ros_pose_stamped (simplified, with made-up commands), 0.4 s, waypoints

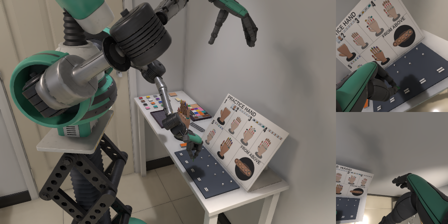R 492 13 629, 0 0 -100, 100 0 0, 96, tips 15 -12 123, 21 106 124, 4 106 125, -13 107 122, -28 104 102. L 413 128 91, 0 0 -100, -91 -41 0, 0, tips 15 -41 124, 17 -53 126, 6 -44 64, -10 -41 57, -22 -41 52. Base. Camera 336 -772 792, -4 88 -47, 100 5 1
right_pose: {position: {x: 0.4916, y: 0.0133, z: 0.6295}, orientation: {x: -0.707, y: -0.707, z: 0.002, w: 0.001}}
right_gripper: {position: 0.0960}
right_thumb: {thumb_x: 0.0149, thumb_y: -0.0120, thumb_z: 0.1231}
right_index: {index_x: 0.0211, index_y: 0.1056, index_z: 0.1242}
right_middle: {middle_x: 0.0039, middle_y: 0.1063, middle_z: 0.1253}
right_ring: {ring_x: -0.0126, ring_y: 0.1067, ring_z: 0.1216}
right_little: {little_x: -0.0282, little_y: 0.1043, little_z: 0.1022}
left_pose: {position: {x: 0.4130, y: 0.1280, z: 0.0909}, orientation: {x: 0.841, y: -0.541, z: 0.000, w: 0.002}}
left_gripper: {position: 0.0000}
left_thumb: {thumb_x: 0.0150, thumb_y: -0.0409, thumb_z: 0.1242}
left_index: {index_x: 0.0165, index_y: -0.0530, index_z: 0.1255}
left_middle: {middle_x: 0.0062, middle_y: -0.0438, middle_z: 0.0640}
left_ring: {ring_x: -0.0098, ring_y: -0.0407, ring_z: 0.0573}
left_little: {little_x: -0.0218, little_y: -0.0412, little_z: 0.0517}
base: {forward: 0.0000, left: 0.0000, turn_left: 0.000}

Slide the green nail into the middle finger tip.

right_pose: {position: {x: 0.4912, y: 0.0135, z: 0.6302}, orientation: {x: -0.707, y: -0.707, z: 0.002, w: 0.001}}
left_pose: {position: {x: 0.4037, y: 0.1802, z: 0.1724}, orientation: {x: 0.851, y: -0.526, z: 0.009, w: -0.012}}
left_thumb: {thumb_x: 0.0158, thumb_y: -0.0493, thumb_z: 0.1211}
left_index: {index_x: 0.0183, index_y: -0.0445, index_z: 0.1225}
left_middle: {middle_x: 0.0062, middle_y: -0.0448, middle_z: 0.0629}
left_ring: {ring_x: -0.0098, ring_y: -0.0423, ring_z: 0.0557}
left_little: {little_x: -0.0219, little_y: -0.0423, little_z: 0.0504}
base: {forward: 0.0000, left: -0.0001, turn_left: 0.000}
